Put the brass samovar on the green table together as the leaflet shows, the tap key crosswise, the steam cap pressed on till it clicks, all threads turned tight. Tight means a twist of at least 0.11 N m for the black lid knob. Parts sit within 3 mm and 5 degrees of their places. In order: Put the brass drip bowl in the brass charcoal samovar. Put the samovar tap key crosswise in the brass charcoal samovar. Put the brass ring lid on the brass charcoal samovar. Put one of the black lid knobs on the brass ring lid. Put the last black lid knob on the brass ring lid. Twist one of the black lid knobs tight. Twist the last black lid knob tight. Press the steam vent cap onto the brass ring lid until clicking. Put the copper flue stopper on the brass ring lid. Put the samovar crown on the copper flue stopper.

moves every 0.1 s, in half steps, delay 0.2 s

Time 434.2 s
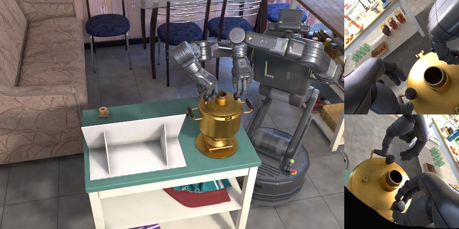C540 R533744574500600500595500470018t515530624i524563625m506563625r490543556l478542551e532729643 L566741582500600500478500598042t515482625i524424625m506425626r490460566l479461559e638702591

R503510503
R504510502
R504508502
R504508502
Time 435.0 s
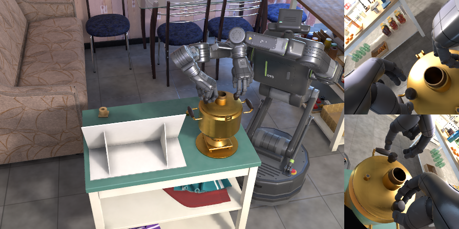C540 R533748575502600500596499470018t515530624i524563625m506563625r490543556l478542551e530732644 L566741582500600500478500598042t515482625i524424625m506425626r490460566l479461559e638702591

L504514502
L504530502t500497500i500502500m500503500
L504534502t500495500i500504500m500506500
L503524500t500495500i500504500
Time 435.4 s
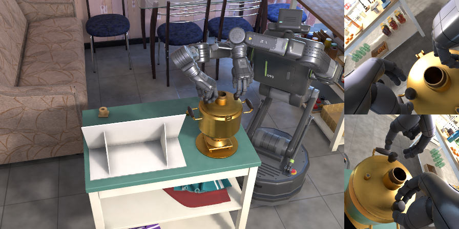C540 R533748575502600500596499470018t515530624i524562625m506563625r490543556l478542551e530732644 L566742582500600500478500598042t515482625i524424625m506425626r490460566l479461559e638703591

L503512500t500495500i500504500m500506500
L504504502t500495500i500504500m500506500
Lt500495500i500504500m500506500
Lt500495500i500504501m500506500
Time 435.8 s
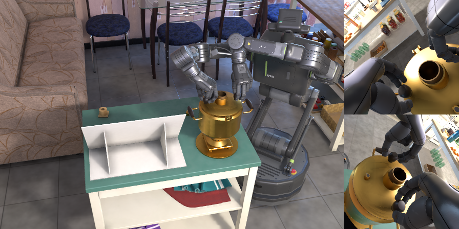C540 R533748575502600500596499470018t515530624i524562625m506563625r490543556l478542551e530732644 L566748582500600500478500598032t515477625i524429625m506432626r490460566l479461559e638705588

Lt499495499i500504500m500501499
Lt499495500i500506500
Lt499500500i500507500
Lt501494499i499504499m500506499
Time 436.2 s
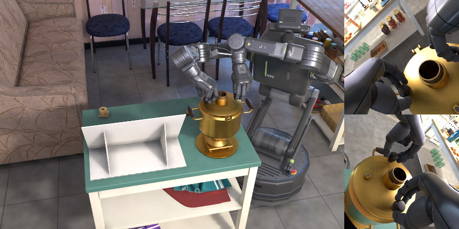C540 R533748575502600500596499470018t515530624i524562625m506563625r490543556l478542551e530732644 L567748582500600500478500598021t515471625i524434626m506436626r490460566l479461559e638705588

Lt501488496i499506498m500508498r500500497l500500497
Lt502485495i499506497m500508497l501500497
Lt502484495i499508497m500508497r500500497
Lr500500497l501499498
